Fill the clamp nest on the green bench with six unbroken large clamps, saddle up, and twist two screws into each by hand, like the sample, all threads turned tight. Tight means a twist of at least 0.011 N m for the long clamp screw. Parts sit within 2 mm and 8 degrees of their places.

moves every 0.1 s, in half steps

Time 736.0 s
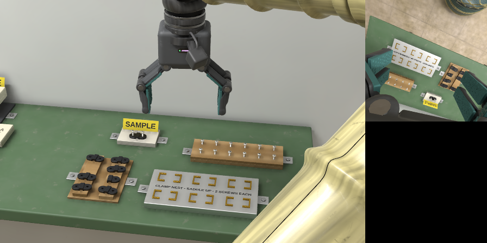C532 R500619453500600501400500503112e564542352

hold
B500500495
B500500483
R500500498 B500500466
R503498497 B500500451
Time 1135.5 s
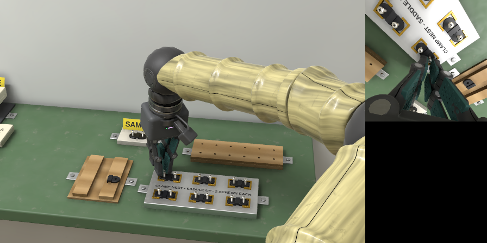C532 R488670482493598516406499465007e558585376

R493500498499470498500
R488500494500422500500e514534499
R489500491501404502500e517544500
R490498490501404502500e514540499
R492500489500402500500e506538505
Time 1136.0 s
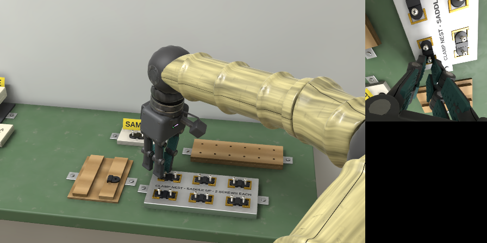C532 R486670481486598510442500418013e560592376

R492500486500402500500e501534509
R494500485500400500500e497532512
R499498486500400500500e495528511
R501500484500398500500e491526514
R504500485500402500500e491520511
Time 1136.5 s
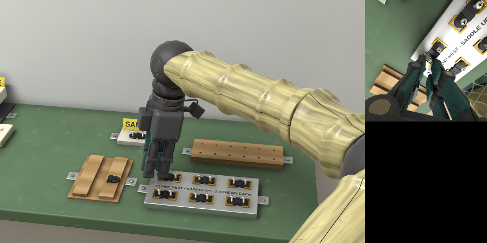C532 R486669477484599495530500405013e560601378

R505500489500420500500e491512509
R505498494500446500500e491504509
R502500496500472500500e495504506
hold
hold
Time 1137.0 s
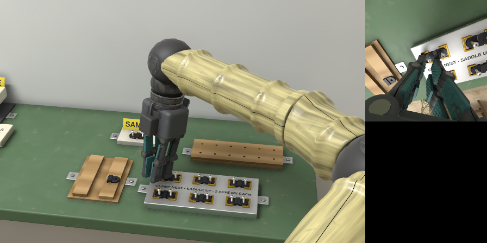C532 R487670475487599488568500427013e558603380

R498500501500500500500
hold
R498500501500504500500
R498498501500518500500
R497498502500528500487
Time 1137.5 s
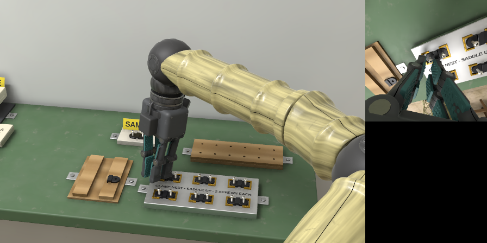C532 R486670475487598489564500423013e558602380

R497500502500522500500
hold
R500500500
R500500500500508500500
R496500505500538500500e505500496
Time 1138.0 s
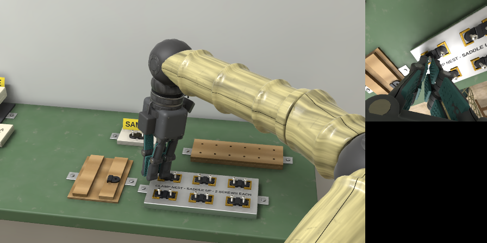C532 R486669476485598491554500416006e559601379

R495500511500566500500
R497500512500582500500e509484489
R498500511500584500500e509484489
R501502512500584500500e507484490
R502502513500582500500e503476490
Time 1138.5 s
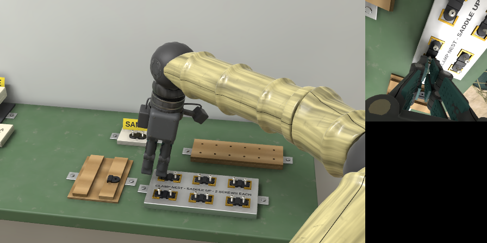C532 R486669479483598502487500401006e560597377

R503502510500572500500e501476492
R503502508500560500500e498478497
R504502505500548500500e499482496
R502502503500536500500
R500502500500520500500
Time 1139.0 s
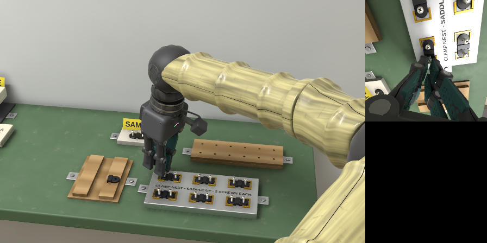C532 R486670481486598511440500420007e560592376

hold
hold
R500500500500500500500
hold
hold
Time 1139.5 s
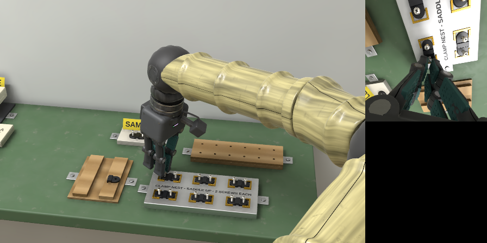C532 R486669481486598512437501422006e560591376

hold
hold
R500500500500500500510
R500500500500500500506
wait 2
R499492498
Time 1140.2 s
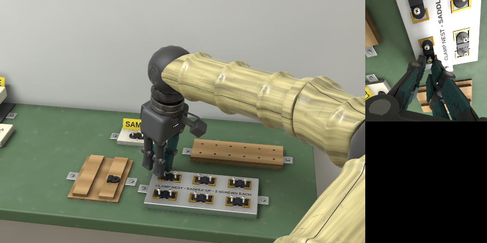C532 R487670481486598512437501422013e560591376

R499480498
R498464501497500500500
R498450501495500496500e487472502
R497434500494500492540e479464505
R496418498492500489540e471456508
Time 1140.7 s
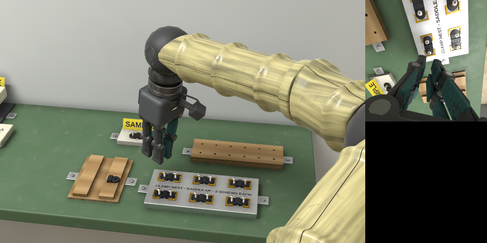C532 R486659481489599509437500422016e558585376

R498410497491500487540e466448508
R495414494491500487540e465446506
R497432485490500490540e474456502
R497458472491500491540e490468493
R498484470495500494522
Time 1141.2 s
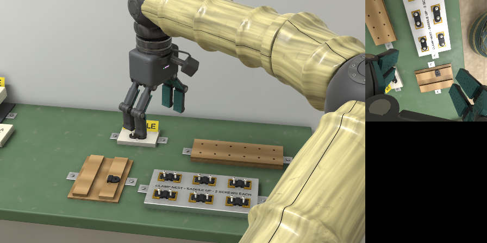C532 R486640477499600501437500422106e551573376

hold
hold
R498500501
hold
hold
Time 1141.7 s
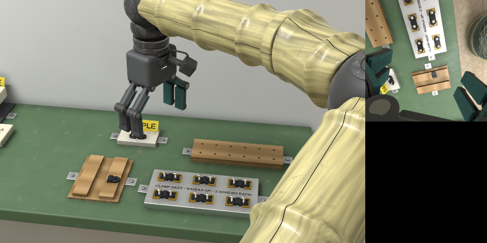C532 R485639475500600500437500422112e551572375

hold
R500500500
hold
hold
hold
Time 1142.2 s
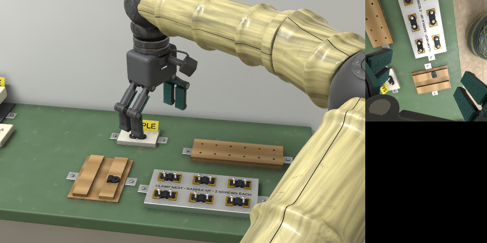C532 R486639475500600500437500422112e552572375

hold
hold
hold
hold
hold
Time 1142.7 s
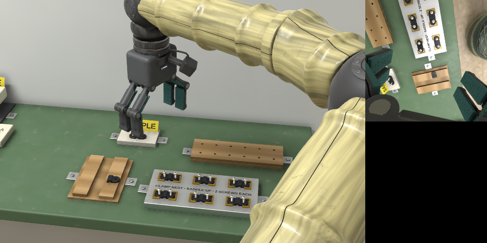C532 R486639475500600500437500422112e552572375

done
